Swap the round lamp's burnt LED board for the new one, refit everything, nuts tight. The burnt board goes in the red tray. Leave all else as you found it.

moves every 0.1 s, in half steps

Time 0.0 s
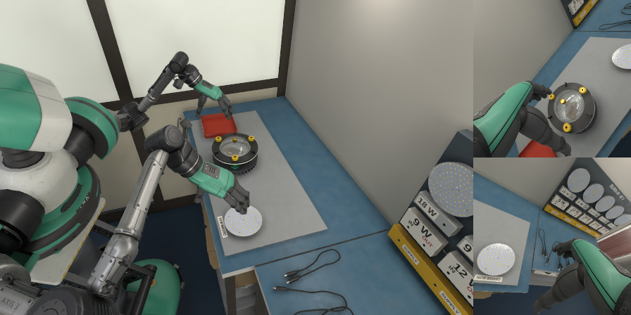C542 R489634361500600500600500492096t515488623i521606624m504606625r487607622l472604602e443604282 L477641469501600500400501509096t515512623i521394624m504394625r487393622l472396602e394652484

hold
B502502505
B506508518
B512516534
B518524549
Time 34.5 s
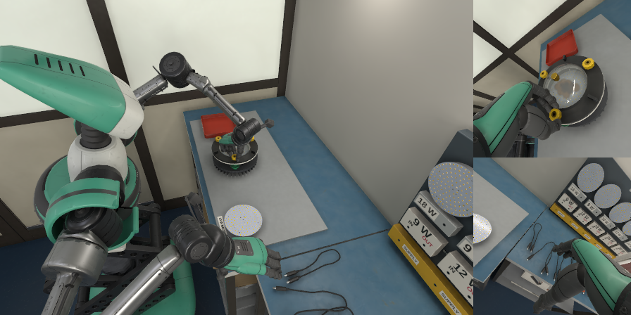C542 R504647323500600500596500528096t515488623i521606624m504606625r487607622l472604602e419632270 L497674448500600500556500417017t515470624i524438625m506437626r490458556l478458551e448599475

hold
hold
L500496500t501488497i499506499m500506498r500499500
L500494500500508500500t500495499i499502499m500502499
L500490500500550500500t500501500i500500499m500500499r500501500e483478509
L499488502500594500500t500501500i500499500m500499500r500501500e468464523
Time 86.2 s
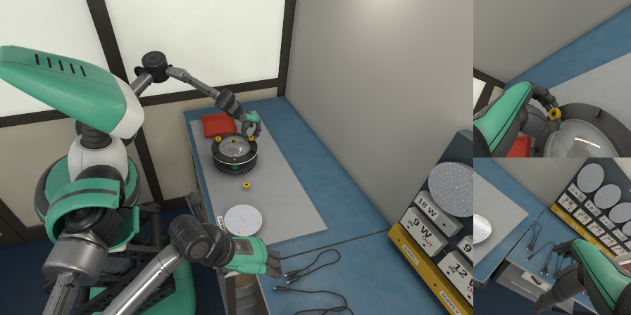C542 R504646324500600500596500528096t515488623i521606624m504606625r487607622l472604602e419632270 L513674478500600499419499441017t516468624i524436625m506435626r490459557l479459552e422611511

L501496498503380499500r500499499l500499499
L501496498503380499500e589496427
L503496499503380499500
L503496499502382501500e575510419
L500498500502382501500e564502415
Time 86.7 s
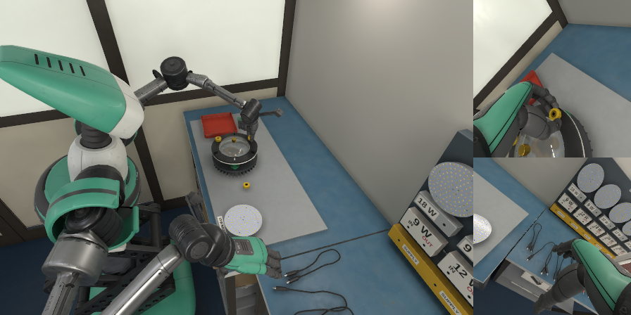C542 R504646324500600500596500527096t515488623i521606624m504606625r487607622l472604602e419632270 L513674478500600499517499401018t516469624i524437625m506436626r490458556l478458551e443611492

L500496500502384501500e553506417
L499494502501386498500e547518428
L498494503501392498500e538518432
L499492502501430498500e522506450
L500492500501474498500
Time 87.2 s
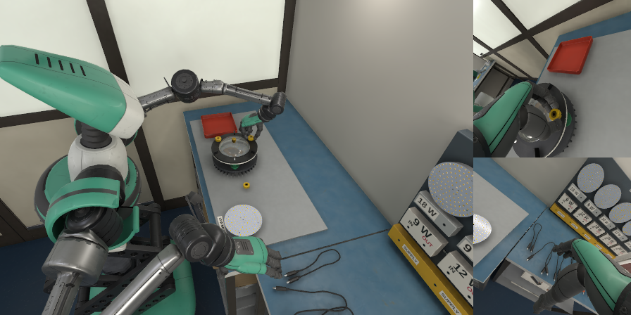C542 R505647324500600500596500528096t515488623i521606624m504606625r487607622l472604602e419632270 L514674479500600500590501456018t516469624i524437625m506436626r490458556l478458551e454614473

hold
hold
L498496499t499491497i499504498m500506497
L498496499500508500500t500496499i500502499m500502499
L499492502500548500500t500501500i500499500m500499500
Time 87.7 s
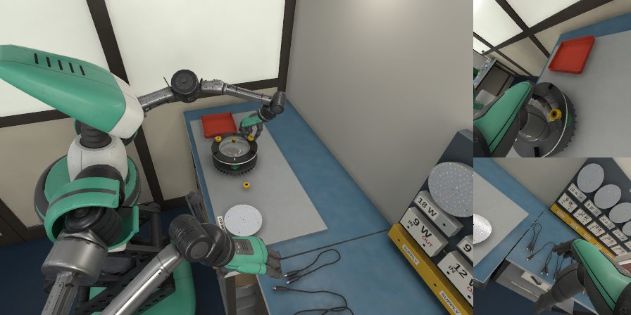C542 R505646324500600500596500527096t515488623i521606624m504606625r487607622l472604602e418632270 L514674479500600500588500452019t516470624i524437625m506436626r490458556l478458551e454614473

Re502500501 L499486502500592500500t500501500i500499500m500499500e466438534
L497486501499614502500t500502500i500498500m500499500e451428543
L497494501499620502500t500502500i500497500m500498500e444438553
L499500502499620502500t500505500i500495500m500495499r500500503l500501503e440466571
L498502499499618502500r500501504e433498591
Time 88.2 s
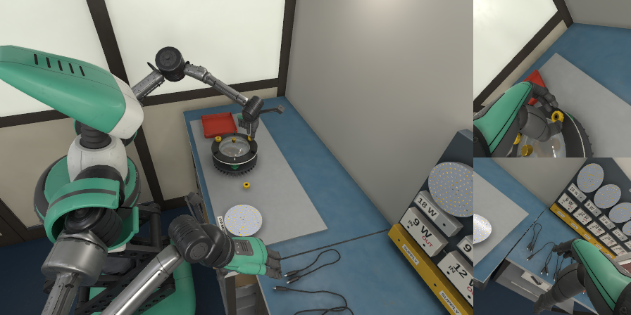C542 R504646323500600500596500528096t515488623i521606624m504606625r487607622l472604602e419632270 L514672479500600500511500401025t515473624i524433625m506432626r490458557l478458552e442599487

L498502499499618502500r500503505l501502506
L499500502500618500500r500501505l500501503
L498500499500618500500r500500504l500500503e417530583
L497502498499616502500r500499503l500500502
L497502501497610501500r500500502
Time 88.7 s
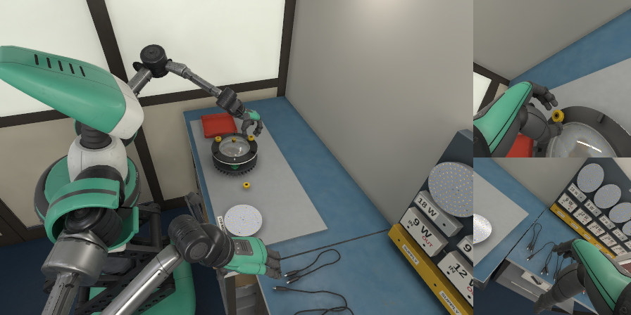C542 R504646323500600500596500527096t515488623i521606624m504606625r487607622l472604602e419632270 L513671479499600500411500454031t515476624i524431625m506430625r490459564l478460558e421605509

L499502502497604501500r500500502
L499502502497596501500l501500501
L501502503497588501500r500500501
L501504503497584501500
L502502501497586501500l500501501e510550506
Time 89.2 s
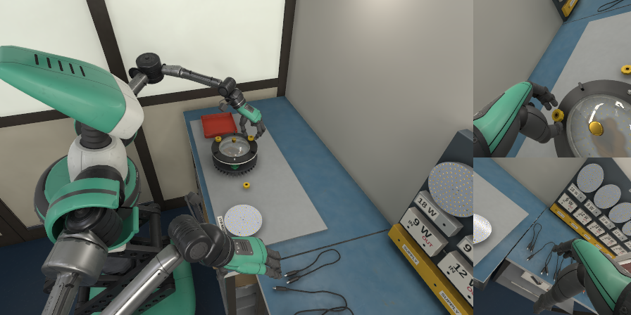C542 R504646323500600500596500527096t515488623i521606624m504606625r487607622l472604602e419632270 L513671479500600501405500530031t515476624i524431625m506430625r490460566l479460559e412615516

L500502500499590502500
L499504502499596502500
L500500500499606502500
L500500500499616502500e588518452
L500504500499620502500
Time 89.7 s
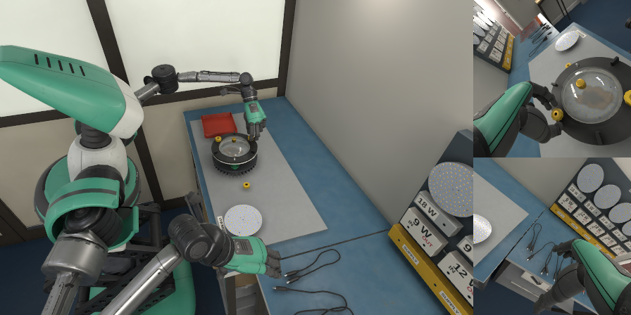C542 R504646324500600500596500527096t515488623i521606624m504606625r487607622l472604602e419632270 L513672480500600500478500598031t515476624i524431625m506430625r490460566l479461560e426625511

L501506498499620502500
L501508498499620502500e606506390
L498506499502606501500e590498393
L498500499502562501500
Li500498501
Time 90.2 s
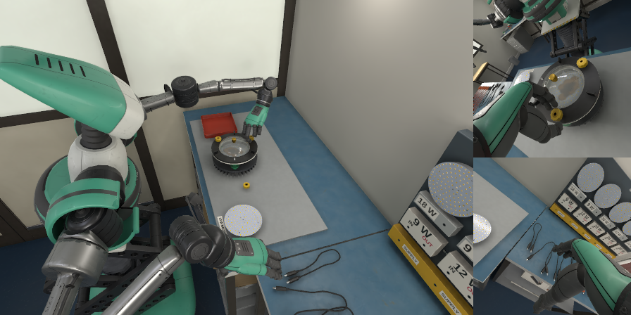C542 R505647323500600500596500527096t515488623i521606624m504606625r487607622l472604602e419632270 L514673479500600498557501582030t515476624i524433624m506430625r490460566l479461560e449627488

Li500497501
Li500496501
Lt500497501i500501501m500503501
L498500499502498501500i501503500m500504500
L498500499502496501500t500496500i501504500m500505500
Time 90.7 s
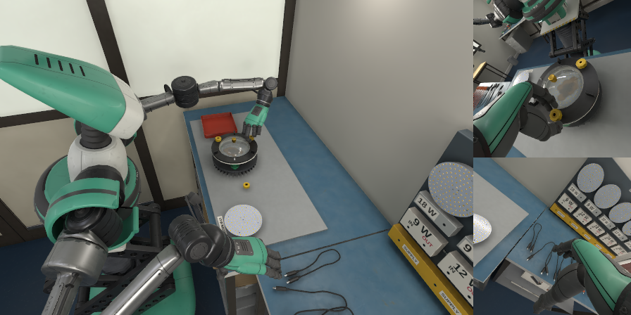C542 R504647323500600500596500528096t515488623i521606624m504606625r487607622l472604602e419632270 L513673479500600500557501582026t515474625i523434625m506432626r490460566l479461560e450627488

L499500502501496498500t500494500i500504500m500506500
L501500503501482498500i500504501
L500500504501438498500t499498500i500499500m501500500
L499502506501400498500t500496498i499502499m500503498r500500499l500500499e413496602
L497502505498384499500t501491497i499505498m500506497r500500497l501500498
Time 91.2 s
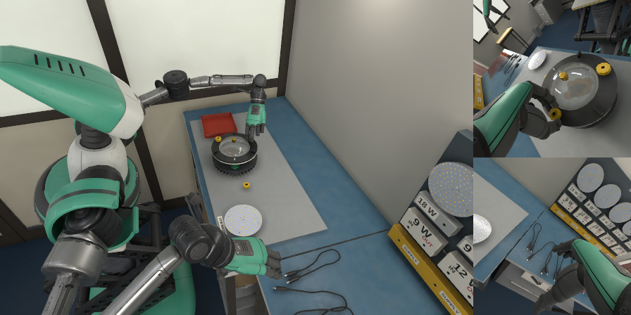C542 R504647323500600500596500528096t515488623i521606624m504606625r487607622l472604602e419632270 L513673479500600501518499598020t515470624i524435626m507434626r490460566l479461560e439626501

L496500502498380499500t501487496i499508498m499509497l501500497
L496500502501382498500r500500497e395486569
L497500501501388498500t501489497m500508497r500500497l501500497e407470548
L497500501499398497500r500500497
L497500501499408497500r500500497l500499498e449466516
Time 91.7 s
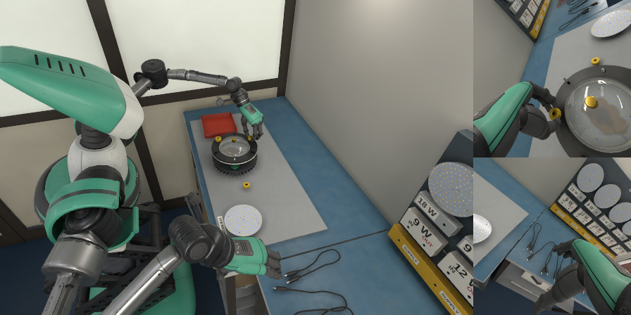C542 R504646323500600500596500527096t515488623i521606624m504606625r487607622l472604602e419632270 L513673479499600501425499566017t515468624i524436625m506435625r490460561l479461555e416622516

L497500501499414497500r500500497l500500498
L497500501501414498500
L497500501501414498500r500499497l500499498
L498500499503410499500e517486491
L498500499503404499500
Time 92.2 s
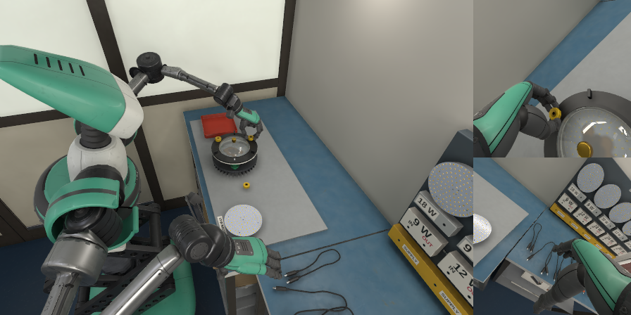C542 R504647323500600500596500527096t515488623i521606624m504606625r487607622l472604602e418632270 L512673478500600500401500483017t515468624i525436626m506435625r490459557l479460552e413615516

L500498500501396498500
L501498498501388498500r499499499l500499499e573474455
L501498498503382499500
L503498499503382502500e591482428
L503498499502382501500r500498499
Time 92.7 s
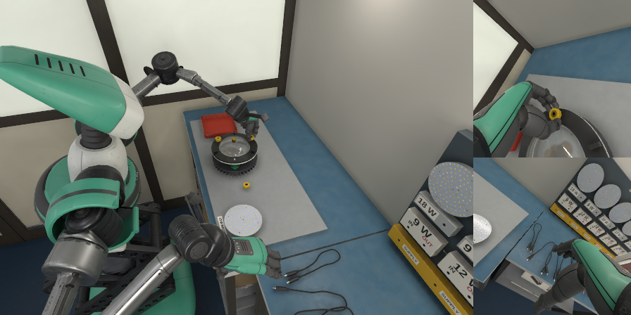C542 R504646323500600500596500527096t515488623i521606624m504606625r487607622l472604602e419632270 L513674478500600499456499410017t516468624i524436626m506435625r490458556l478459551e432610503

L503498499503382499500e579510424
L502498501502382501500e573508418
L502498501500382500500e564502415
L502500501503384499500e552510419
L501494503503388499500e540516428
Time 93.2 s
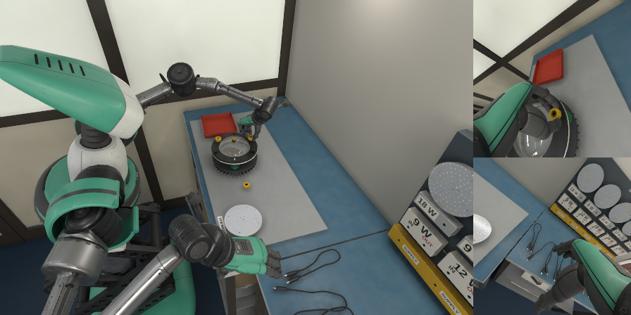C542 R505646323500600500596500527096t515488623i521606624m504606625r487607622l472604602e419632270 L514674478500600500568500427017t515469624i524437625m506436625r490457556l478459551e450612482

L497496505500398500500e535516432
L500496504499438497500
L501494503501478498500t500487496m500505498
hold
Lt500492498i499504499m500503499
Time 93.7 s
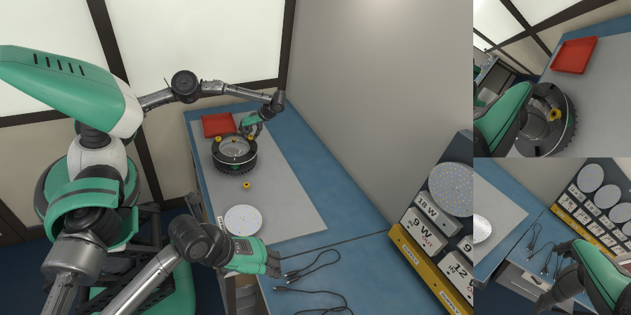C542 R504646324500600500596500528096t515488623i521606624m504606625r487607622l472604602e418632270 L513673479500600500591500458017t515469624i524437625m506436625r490457556l478459551e455614473

hold
L500498500m500504499
L500496500
hold
hold
hold
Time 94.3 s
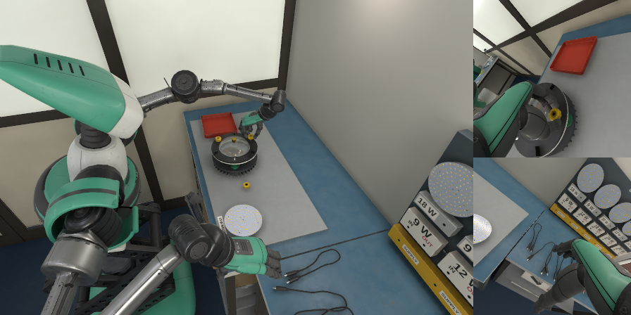C542 R504646323500600500596500527096t515488623i521606624m504606625r487607622l472604602e418632270 L514673479500600500591500458018t514469624i524437626m506435625r490457556l478459551e454614473

L499484502e499482490
L499468502e496470484
L501462498e495472481
L502464497498502499500e499474478
L506472494500512500500e498480487
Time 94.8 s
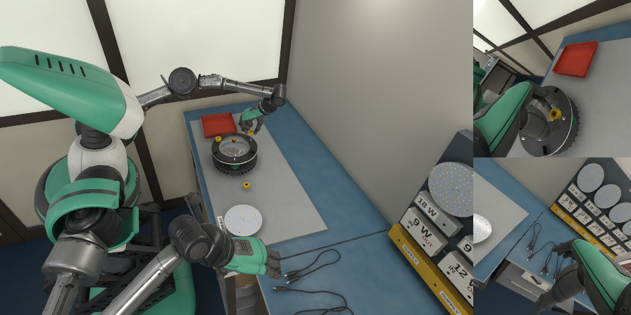C542 R504647323500600500596500527096t515488623i521606624m504606625r487607622l472604602e419632270 L514667479500600500591500458018t514469624i524437626m506435625r490457556l478459551e454608469

L508478493500526500500e496486500
L512492488499552502500e491488516
L521490484500576500500e483478525
L525496477500590500500e481470521
L530498473500596500500t501490497i498506498m500505498e476470525
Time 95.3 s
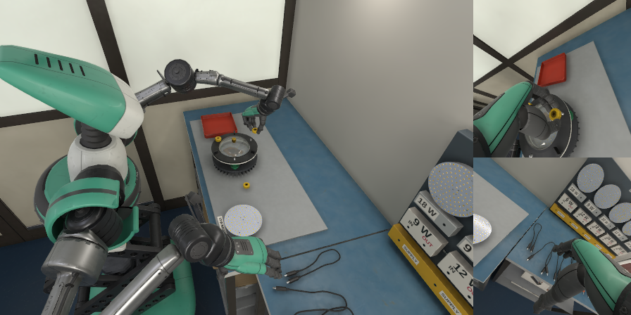C542 R504646324500600500596500528096t515488623i521606624m504606625r487607622l472604602e419632270 L518662476500600500563500422018t514469624i524437626m506435625r490457556l478459551e451603472

L530500473500600500500t501489497e474476536
L531498474500600500500
L529498475500600500500
L530502473500600500500e467486545
L530502473498600499500e466490547
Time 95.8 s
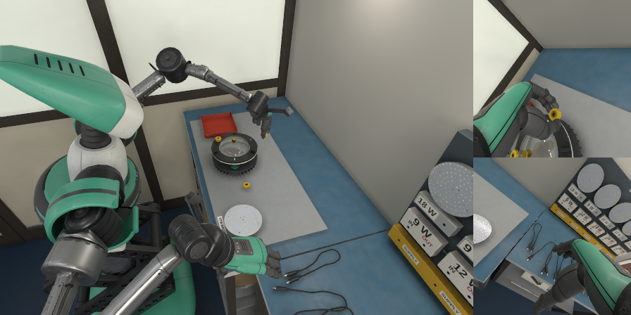C542 R504646324500600500596500528096t515488623i521606624m504606625r487607622l472604602e419632270 L527662468500600501465500406018t514469624i524437625m506436625r490457556l478459551e443598482

L529502475497600501500e467498548
L524504479499596502500
L522508483498590499500
L516512488498570499500
L510512494498548499500
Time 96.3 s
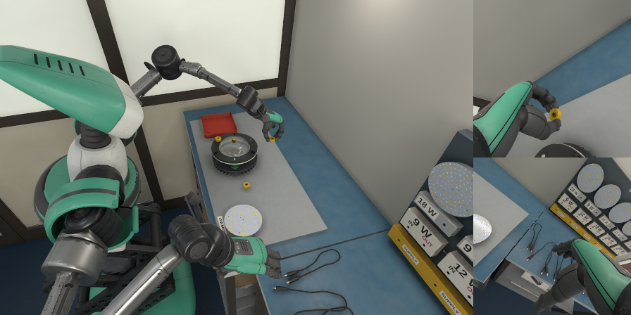C542 R504646323500600500596500528096t515488623i521606624m504606625r487607622l472604602e418632270 L533663462500600501409500458018t514469624i524437625m506436625r490457556l478459551e436601494

L506516494497526501500
L506518494
L506520494e508504493
L505522496e507500492
L503522499
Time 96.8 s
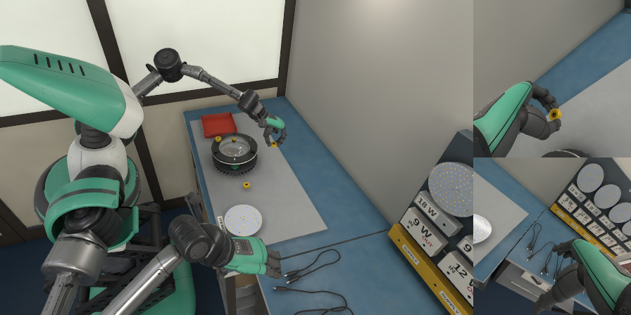C542 R504646323500600500596500527096t515488623i521606624m504606625r487607622l472604602e418632270 L535669460500600500403500474018t514469624i524437625m506436625r490457556l478459551e437604495

L502522501
L500522500
L500522500
L500522500
L500522500
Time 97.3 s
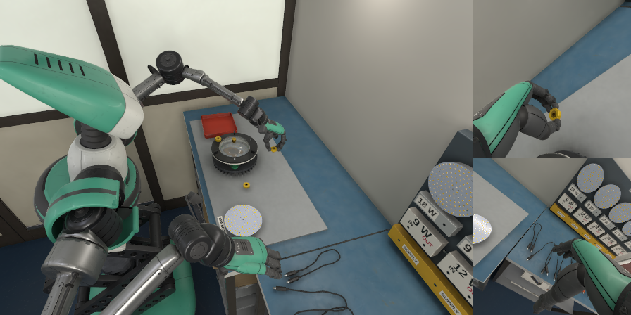C542 R504646323500600500596500528096t515488623i521606624m504606625r487607622l472604602e419632270 L535675460500600500404500474018t514469624i524437625m506436625r490457556l478459551e439606495

L497522501
L497522501
L500520500
L500520500
L500522500
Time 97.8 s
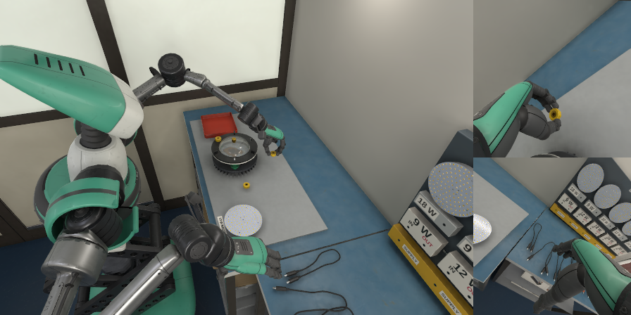C542 R504646324500600500596500528096t515488623i521606624m504606625r487607622l472604602e419632270 L535681460500600500404500474018t514469624i524437625m506436625r490457556l478459551e440609495

L498524499e504504498
L500522500e506502494
L500520500
L500520500
L499522502
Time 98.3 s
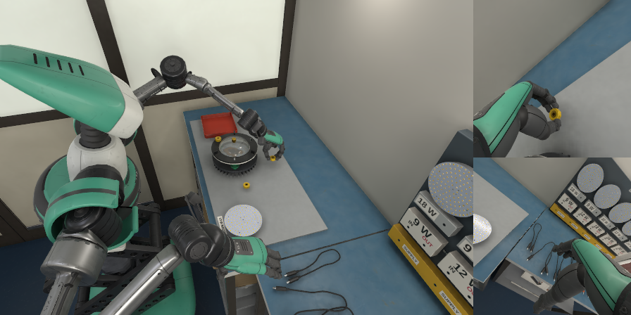C542 R504646323500600500596500528096t515488623i521606624m504606625r487607622l472604602e418632270 L535687460500600500404500474018t514469624i524437625m506436625r490457556l478459551e441611495

L499522502
L500522500
L500522500
L498520499
L498512499
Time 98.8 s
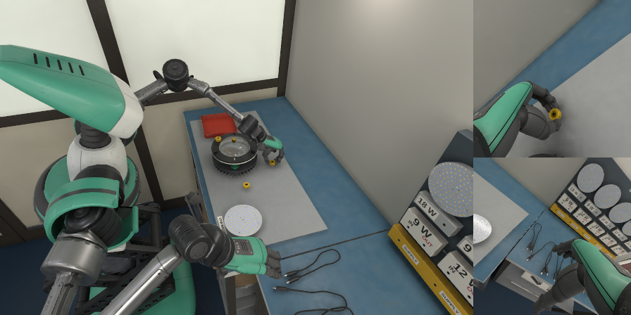C542 R504646323500600500596500527096t515488623i521606624m504606625r487607622l472604602e418632270 L535693460500600500404500474018t514469624i524437625m506436625r490457556l478459551e442614494

hold
L500500500
hold
Lt501492498i499505498m500503499
Lt500497500i500502500m500501500
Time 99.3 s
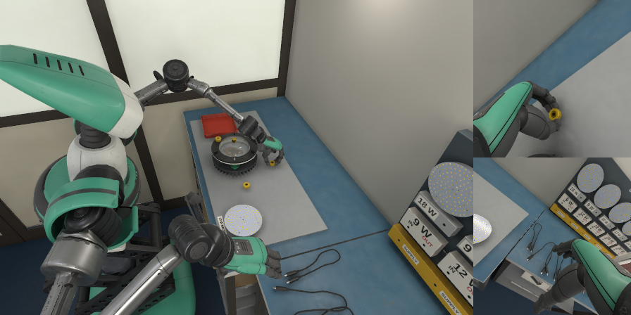C542 R504646323500600500596500527096t515488623i521606624m504606625r487607622l472604602e418632270 L535694460500600500404500474018t514469624i524437625m506436625r490457556l478459551e442614494

Lt500501500i500499500m500499500
Lt500501500i500499500m500499500
Lt500502500i500498500m500498500
Lt500502500i500497500m500497500
Lt500506500i500493500m500494500r500501501l500501501
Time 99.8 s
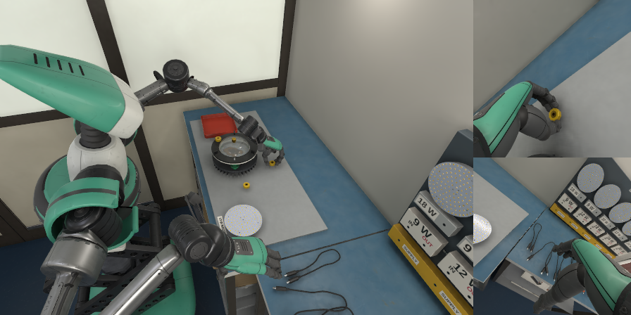C542 R504646323500600500596500527096t515488623i521606624m504606625r487607622l472604602e418632270 L535694460500600500404500474023t514472624i524434625m506433625r490457556l478459551e442614494

Lm500496500r500501502l501502503
Lt501504500r500502506l501502505
Li500499500r500501504
L500496500r500503504
L500474500r500502504l500500502
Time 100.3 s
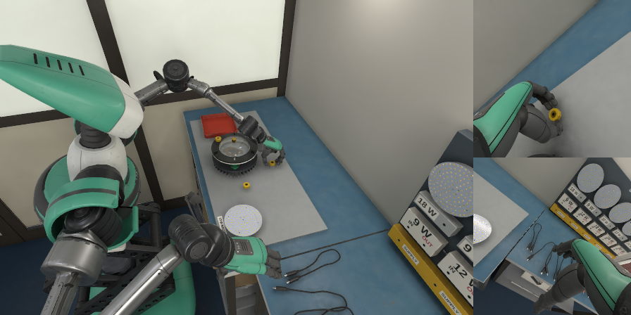C542 R504646323500600500596500528096t515488623i521606624m504606625r487607622l472604602e418632270 L535694460500600500404500474033t515477624i524429625m506429625r490459561l479461556e442614494

L500450500
L499436502l500500502
L499432502r500499501l500500502
L500428500r500499501
L500428500r500499501
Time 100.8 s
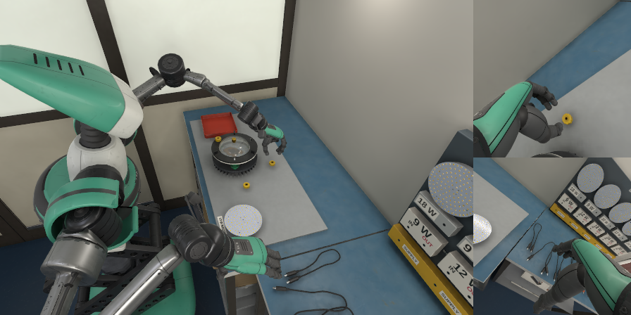C542 R504646324500600500596500528096t515488623i521606624m504606625r487607622l472604602e418632270 L535677460500600500404500474033t515477624i524429625m506429625r490460565l478461559e439608496

L500428500
L497430501500504500500e486474501
L487444502500518500500e477480512
L475462506500536500500
L462482513499558502500
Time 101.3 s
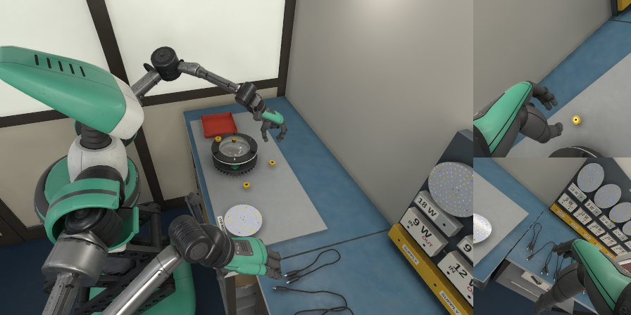C542 R504647323500600500596500527096t515488623i521606624m504606625r487607622l472604602e419632270 L533662461500600500401500483033t515477624i524429625m506429625r490460566l478461559e433604499

L452492518499576502500
L445500519499584502500
L446500517499586502500e460542541
L446502517499586502500e471542530
L446500517497586501500e483540520
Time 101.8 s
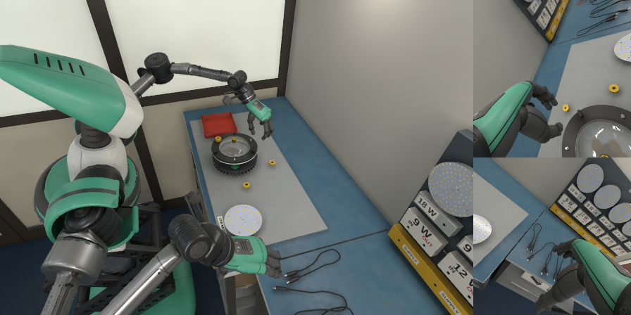C542 R504646324500600500596500528096t515488623i521606624m504606625r487607622l472604602e418632270 L518660466500600501419500558033t515477624i524429625m506429625r490460566l478461559e422614512

L444504516499586502500e496536511
L446502517499586502500e505526503
L446500517498586503500e512514495
L443500518498588503500
L444500516501588503500
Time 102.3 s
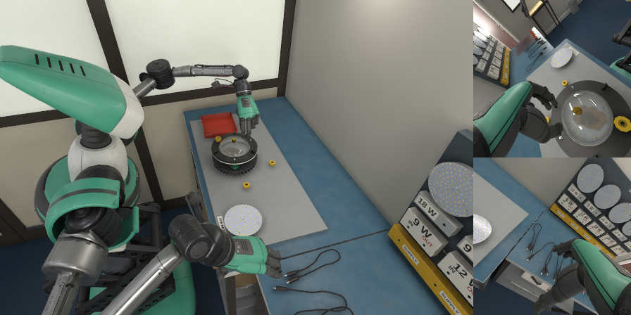C542 R504646324500600500596500528096t515488623i521606624m504606625r487607622l472604602e419632270 L504660470501600500485500599033t515477624i524429625m506429625r490460566l478461559e423620513

L444504516501586503500
L446502517500586504500e522500485
L445502519500586504500e520494486
L445498519501586503500
L444502516501586503500
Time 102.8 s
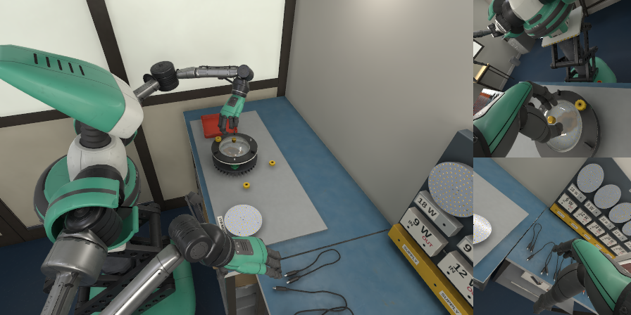C542 R504646324500600500596500528096t515488623i521606624m504606625r487607622l472604602e418632270 L489660475501600499560500580033t515477624i524429625m506429625r490460566l478461559e427621510

L451506516502582504500e507484492
L460510514502572504500e502452489
L472524509503546502500e496466495
L481536505502520501500e494494503
L491528504e498506503
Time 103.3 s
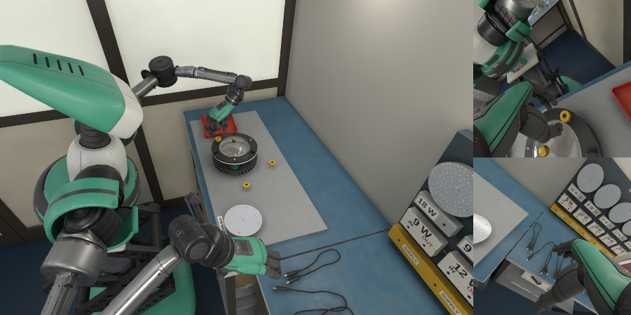C542 R504646323500600500596500527096t515488623i521606624m504606625r487607622l472604602e418632269 L480664478501600500592499540033t515477624i524429625m506429625r490460566l478461559e426616509

hold
L500500500
hold
hold
hold
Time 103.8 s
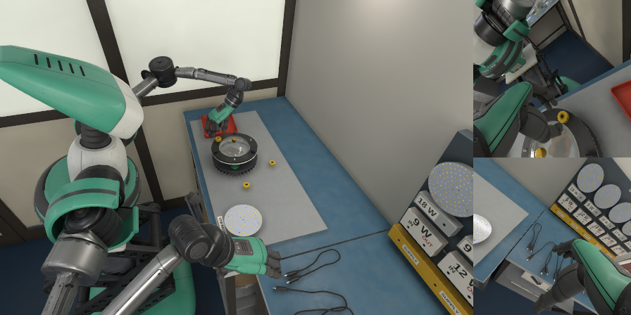C542 R504646323500600500596500527096t515488623i521606624m504606625r487607622l472604602e419632270 L479667478500600500592500539033t515477624i524429625m506429625r490460566l478461559e426616510

L499516502t500497500i500501500m500501500
L496532502t501493499i499504499m500503499r500500499l501500499
L496534502t500498500i500501500m500501500r500500501l501500500
L497528501t500502500r500500501
L500516500l500500501
